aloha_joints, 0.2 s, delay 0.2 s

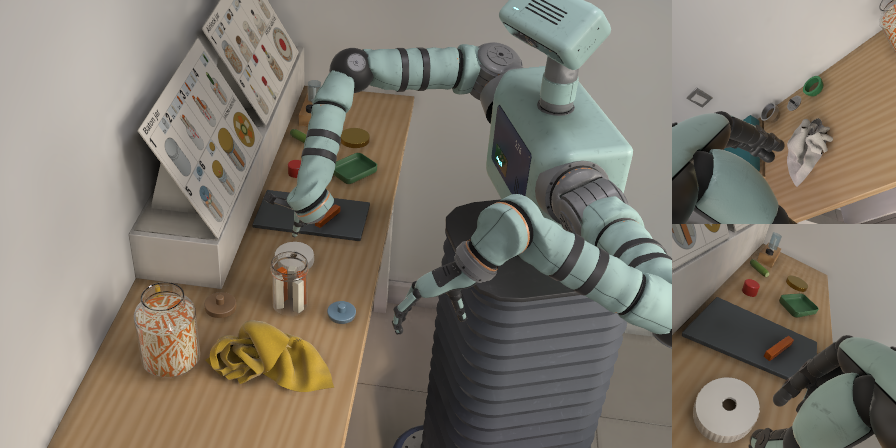R joints 98 26 -113 81 -119 114 -18, 465 -156 166, 28 -19 -94, -56 -83 0, 13, tips 13 21 105, 13 58 105, 5 36 62. L joints -19 95 49 116 122 -96 54, 356 434 433, 0 0 -100, -100 0 0, 81, tips 13 10 103, 18 -89 104, 3 -90 105. Torso joints 375. Base. Camera 695 1378 1383, -16 -77 -61, -98 19 2
[-0.330, 1.650, 0.853, 2.027, 2.121, -1.674, 0.950, 1.00, 0.013, 0.010, 0.103, 0.018, -0.089, 0.104, 0.003, -0.090, 0.105, 1.707, 0.445, -1.981, 1.413, -2.076, 1.993, -0.321, 0.16, 0.013, 0.021, 0.105, 0.013, 0.058, 0.105, 0.005, 0.036, 0.062, 0.375, 0.000, 0.000, 0.000]

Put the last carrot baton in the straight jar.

[-0.330, 1.650, 0.855, 2.024, 2.124, -1.678, 0.949, 1.00, 0.013, 0.010, 0.103, 0.018, -0.089, 0.104, 0.003, -0.090, 0.105, 1.579, 0.661, -1.880, 1.417, -1.948, 2.066, -0.150, 0.16, 0.013, 0.021, 0.105, 0.012, 0.058, 0.106, 0.005, 0.036, 0.062, 0.374, 0.000, 0.000, 0.000]
